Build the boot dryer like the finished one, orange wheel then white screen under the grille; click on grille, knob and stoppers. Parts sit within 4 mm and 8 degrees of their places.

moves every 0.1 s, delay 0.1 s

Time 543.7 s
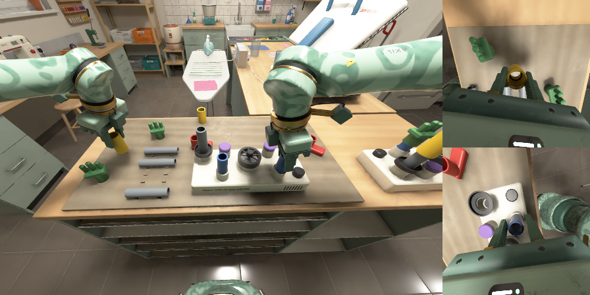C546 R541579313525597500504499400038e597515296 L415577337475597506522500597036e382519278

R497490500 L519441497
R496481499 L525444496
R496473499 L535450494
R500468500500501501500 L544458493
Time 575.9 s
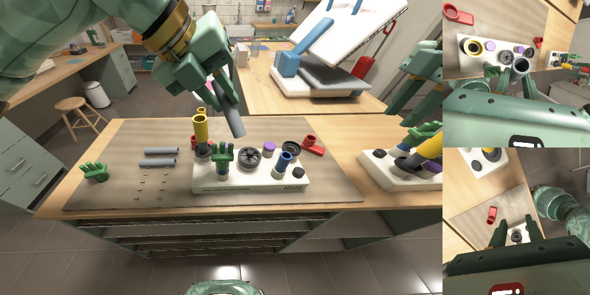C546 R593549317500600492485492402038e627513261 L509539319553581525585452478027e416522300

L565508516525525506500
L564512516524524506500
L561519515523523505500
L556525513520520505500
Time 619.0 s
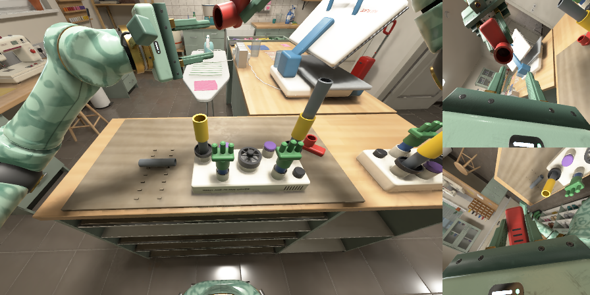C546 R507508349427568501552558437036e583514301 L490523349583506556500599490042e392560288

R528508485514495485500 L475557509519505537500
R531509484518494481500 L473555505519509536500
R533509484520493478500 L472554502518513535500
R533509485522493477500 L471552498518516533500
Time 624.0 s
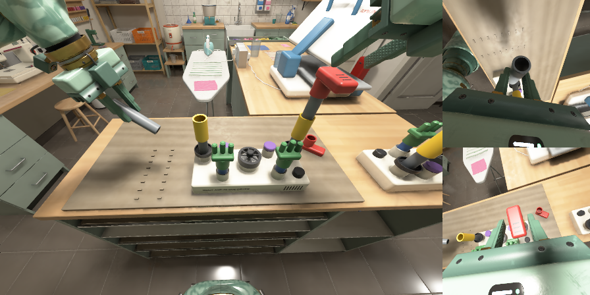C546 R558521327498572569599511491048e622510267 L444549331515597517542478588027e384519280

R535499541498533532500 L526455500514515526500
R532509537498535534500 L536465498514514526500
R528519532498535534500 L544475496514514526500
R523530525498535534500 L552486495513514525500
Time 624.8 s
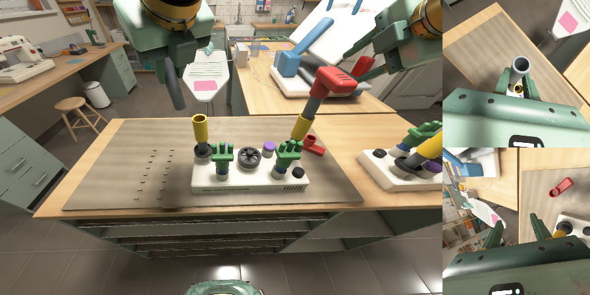C546 R578539350494574567507567426057e628529267 L477530328465576555582496557027e427487284

R505543506498535534500 L520508498504504507500
R503545505498535535500 L510505499
R503547504498535535500
R502550503497535535500
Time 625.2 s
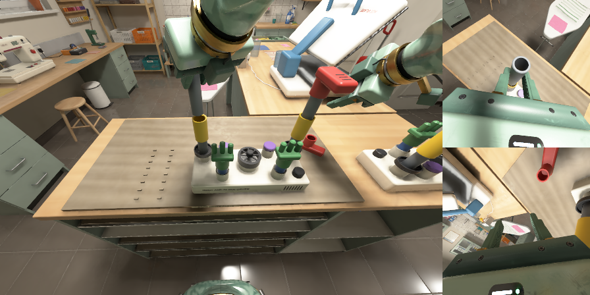C546 R580557353493573568441552439057e631538263 L485533328462570560585500553027e434487284

R501551502497533534500
R502549502498530530500
R501544501498525524500
R500534500498518518500
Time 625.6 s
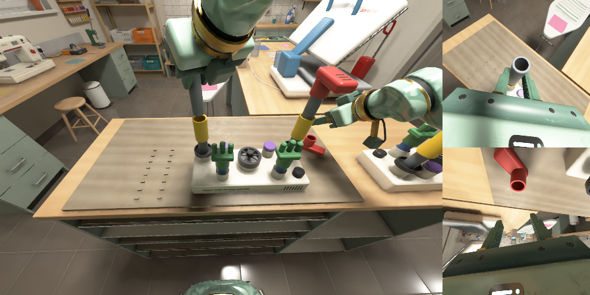C546 R581578354492571570405515474057e632545260 L485533328462571560585500553027e434487284

R499524499499512512500
R500512499500506506500
R500504499
hold
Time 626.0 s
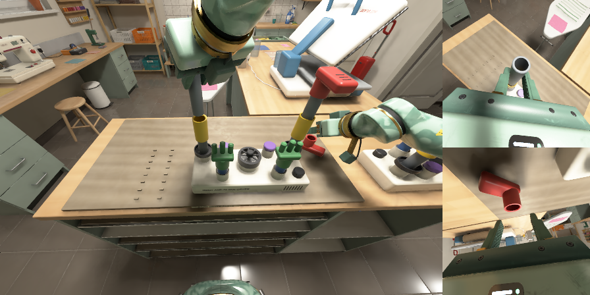C546 R581587354492571570401500488057e632547259 L485533328462571560585500553027e434487284

hold
hold
R500506499 L500502499501501500500
R500513498500499501500 L501505499502501501500
R500518498 L501508500
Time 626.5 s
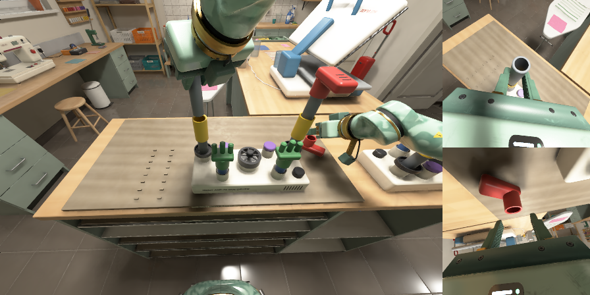C546 R581590353491571570401500488057e632548259 L485534328462570561585500553027e434487285

R501519498 L501509500
R501516499500499500500 L500510500
R500512499500499500474 L499511499
L499513499
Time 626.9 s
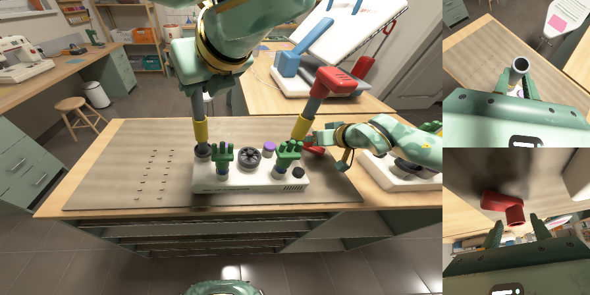C546 R581597353490571570401499487036e632550258 L485538328462569561585500553027e435489286

L500515499
L500514500
R500502499499500500494 L500511499
L500506499
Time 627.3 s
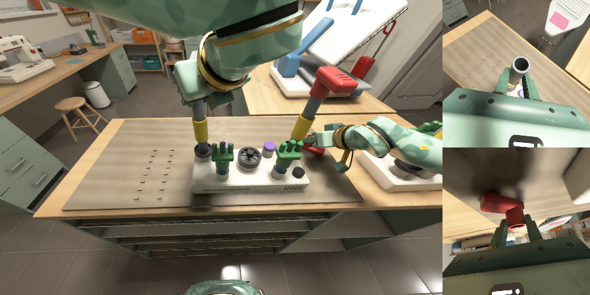C546 R582597353490570570401500486036e632550258 L485544328462569561585500553027e435492289

hold
hold
L500501500500500500511
hold
L500500500
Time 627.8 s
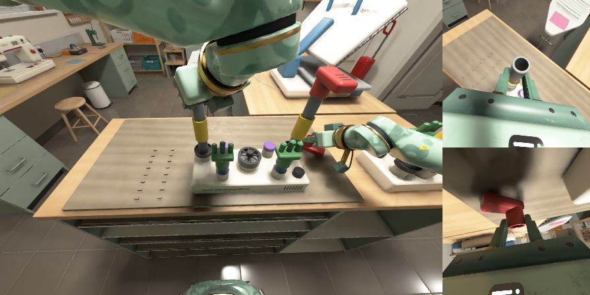C546 R582597353490570570401500486036e632550258 L485545328462569562585500553038e435492289

hold
R500496499
R500487499
R499472500499502502500
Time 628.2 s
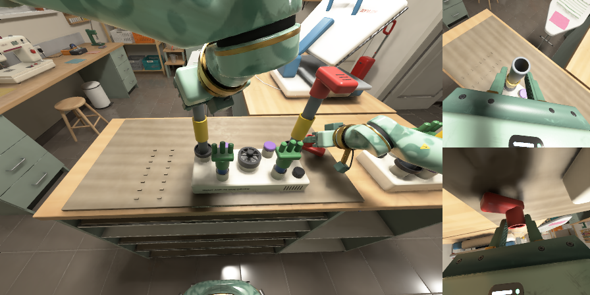C546 R581595353490571570401499487036e632549258 L485545328462569562585500553038e435492289

R499459500499505506500
R498448500498509510500 L501496496
R498439500497512514500e499484505 L505490491e504496497
R496434499496513517500 L508482486500500499500e504493494
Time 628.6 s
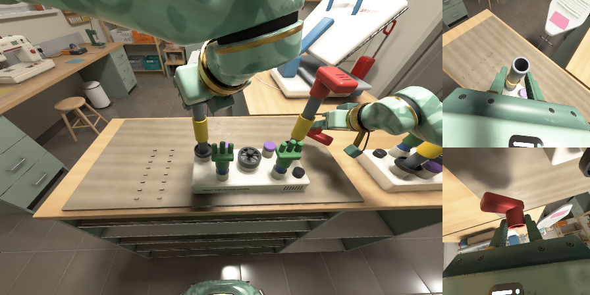C546 R581575353489572569401486499036e632544259 L486543326462569561585500553038e436491288

R495432499496515519500 L510476485500501496500
R493432500496516520500 L509469489500504490517
R491432501495517521500 L507462495500507482500
R488432501495518522500 L505459501500510476500
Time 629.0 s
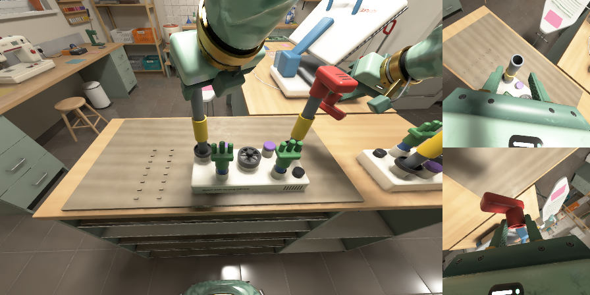C546 R578546353483572567412459522036e629538266 L490530322475573563587488548055e430488285

R485433501495519523500e485474524 L504460504499511473500
R483435501495520523500e481472526 L505462506499511473500
R480435501495520524500e477472527 L505463506500511472500
R474438502495519524500e473470527 L504465508500511472500
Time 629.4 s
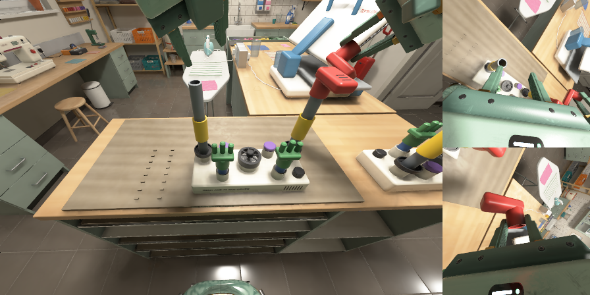C546 R571519354478571567441436548036e621527277 L492514324515576563582454535055e415496287

R466441503495519524500e470466524 L502466510500511472500
R458449503495519523500e464468526 L501469512500512472500
R449458503495519523500e461472525 L499470515500512472500
R441470504496519523500e459480525 L497474520500512472500
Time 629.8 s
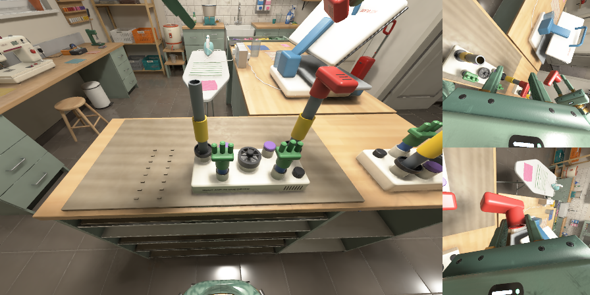C546 R554498355474568569480427565036e607514288 L492500329554562557562425523055e405510291

R436484504496518522500 L495479524500511472500
R434495505496516521500 L493486529499511472500
R433500505496515520500e459494519 L492491532499512472500e500556512
R437503504496513517500e463491513 L490496533500512473500e504556510
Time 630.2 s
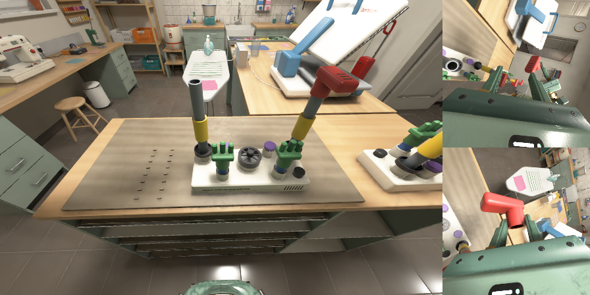C546 R527493357472564572519431570036e589509297 L489493340582535545531406516055e402530296

R446503503497511514500e467491509 L489499532500510475500e509550508
R458505502498508511500e473497508 L490502528500508479500
R470507501499506508500e481500506 L493507521500506484500
R482507500e490500503 L497508513500504490500
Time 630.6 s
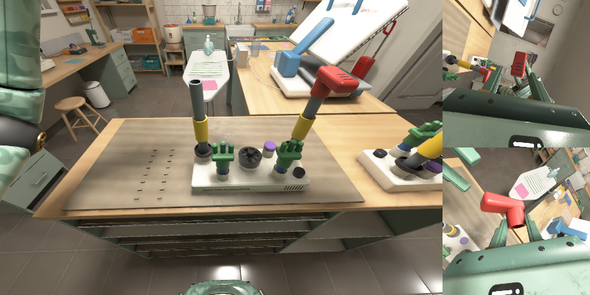C546 R508496359471562573539438568036e578507300 L484493352593508535503401514055e405547298

R493503499500501502500
hold
R501499499
hold
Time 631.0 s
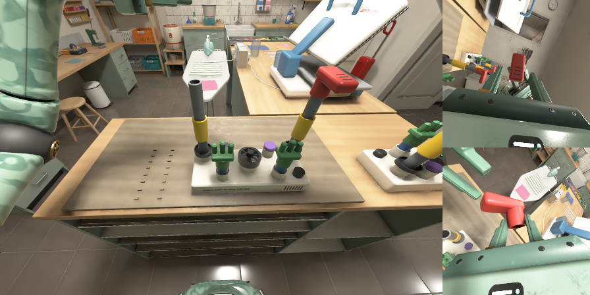C546 R506497359471561573541438567036e577507301 L484495353594504533500401514055e406549299

L503500501
L510498502499499501500
L517497504
L522498505498499501500
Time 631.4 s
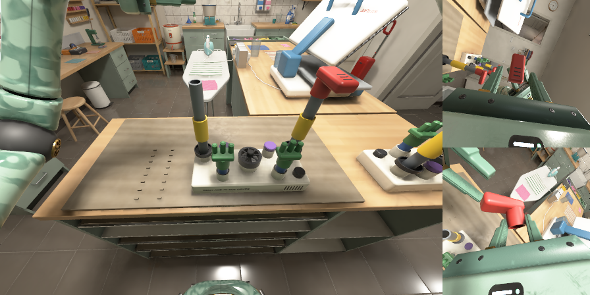C546 R506497359471561573541438567036e577507300 L487494354594506534500401515055e409548300

L523500507
L522500507500499500500
L518500506
L514500504
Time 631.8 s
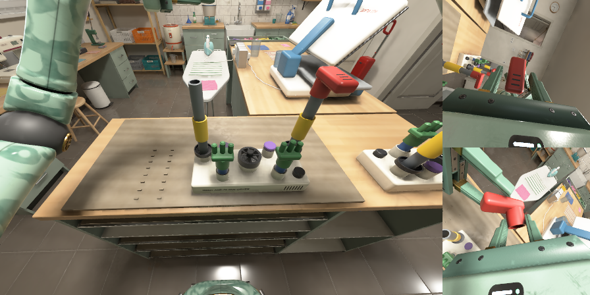C546 R506497359471561573541438567036e577507300 L496494357594506535501401516055e414546302

L509500502
hold
hold
hold
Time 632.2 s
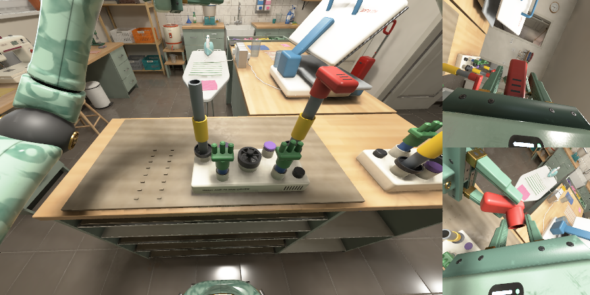C546 R506497359471561573541438568036e577507300 L499495358594506535501401516055e416546303

L500500499500500500476
hold
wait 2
L500500499
L500500499500500500493
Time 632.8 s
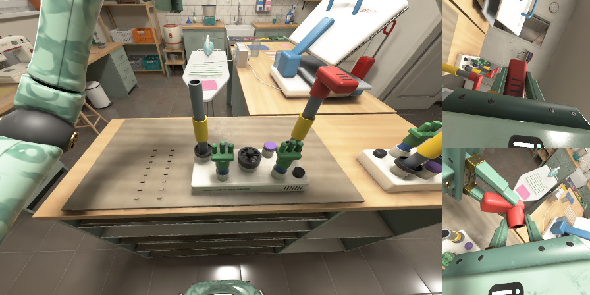C546 R506497359471562573540438568036e577507300 L499494358593506535500401516036e416546303

L500500499500500500504
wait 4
R500499499500500500517
hold
hold
hold
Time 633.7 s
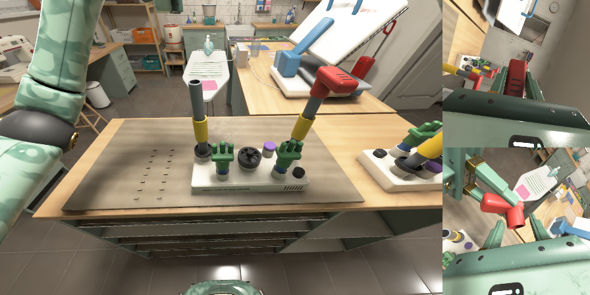C546 R506497359471562573540438568053e576507300 L499495358593506535500401516036e416546302

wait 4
R502496495
R505490488
R507483482 L500499499
R508477479
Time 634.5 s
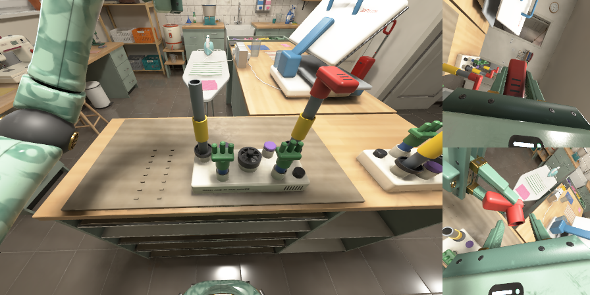C546 R508493355471562573540438568053e578504299 L499495358594506535500401516036e416546302

R506475483 L499501496501499503500
R502475493 L498506490503498509500
R499481500 L496511484506496516500
L494515479508495523500
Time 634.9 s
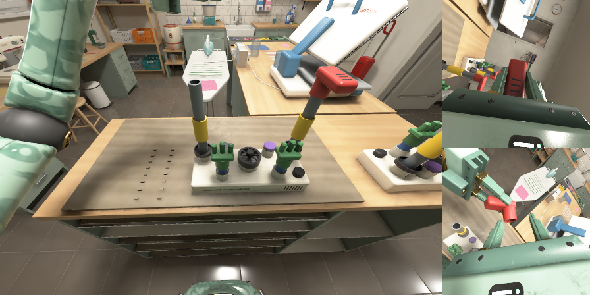C546 R509484351471562573540439568053e577498295 L498497355591515538512401512036e412543301

R500497500501500500500 L493517477509494529500
R501499499 L492517477511493532500
L491516478512492533500e489460490
L490515479511492533500
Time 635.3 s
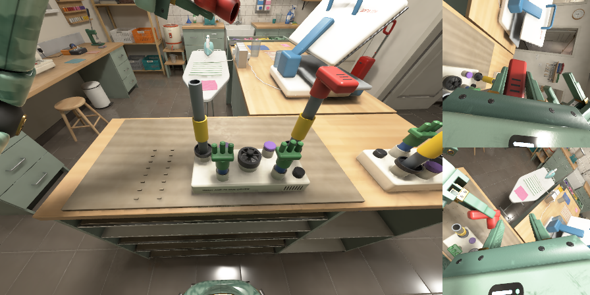C546 R509483351471561573540438568053e576498295 L495505346573545552552415500036e405529297

L490514480511492533500
L490513480511492533500
L490512479511493533500
L490511478511493533500
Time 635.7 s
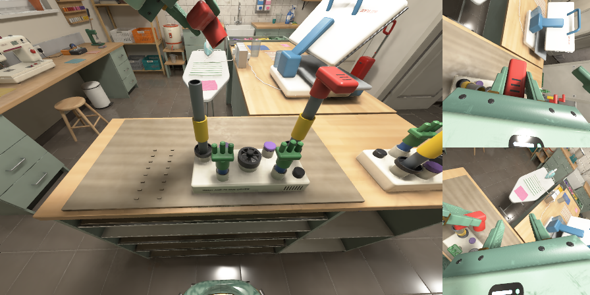C546 R509483351471561573540438567053e576498295 L491511338540562567586448497036e405510292

L489511477511492532500
L489510477511493530500
L491509478509494526500
L493508481506495520500
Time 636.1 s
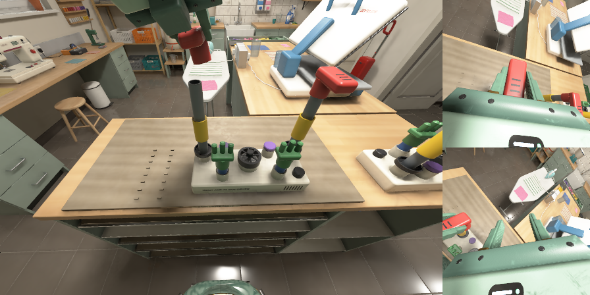C546 R509483351471561573540438568053e576498295 L486516329506560580599489501036e411493284

L495505487504497512500
hold
L500500498500500501500
hold
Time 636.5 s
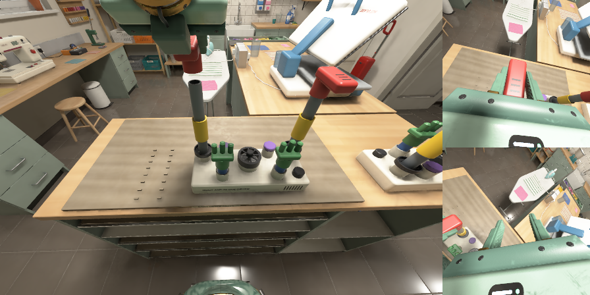C546 R509483351471561573540438568053e577498295 L485517325497558582600500504036e414489281

hold
hold
L500505499499500500500
L500511498498501500500
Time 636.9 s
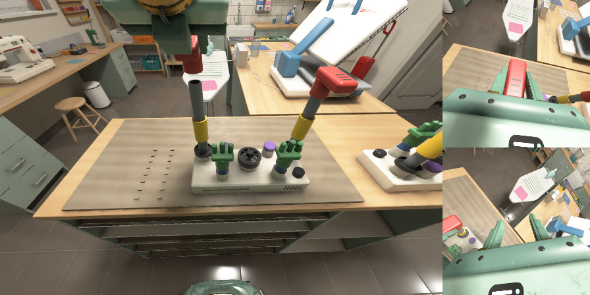C546 R509483351471561573540438567053e576498295 L485518325497558581600500504036e415489282

L500513499
L500510499e499507506
L500510499
L501511499
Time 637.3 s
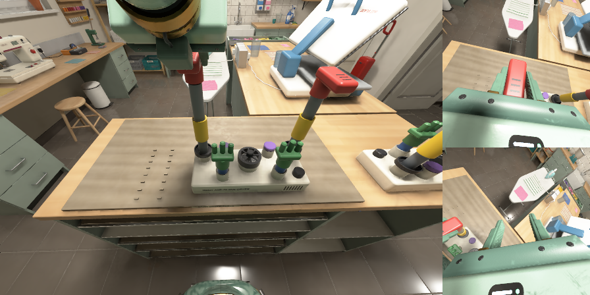C546 R509483351471561573540438568053e576498295 L485523325498559581600500503036e414492284

L500514500
L500515499
L500514499
L500511499
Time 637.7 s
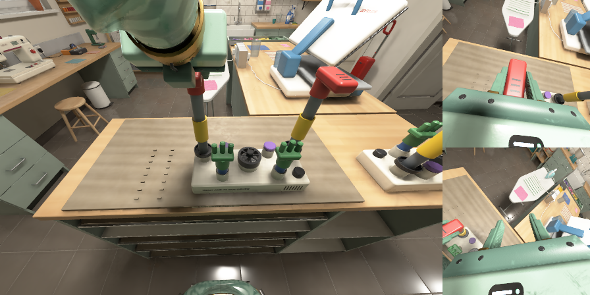C546 R509483351471561573540438568053e576498295 L485529325498559581600500503036e414494286

L500507499
hold
hold
L500501499499500500511
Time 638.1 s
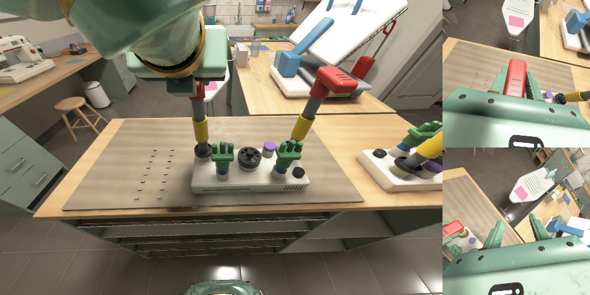C546 R509483351471561573540438567053e576498295 L485530325498559581600500503036e415494286

hold
L500500500500500500500
hold
hold
L500499499
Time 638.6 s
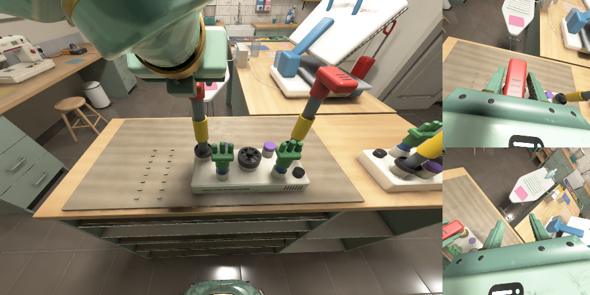C546 R509483351471561573540438568053e576498295 L485531325498559581600500503047e414494286

hold
L500499499
L500496496
L500492489
L501487482
L501483477
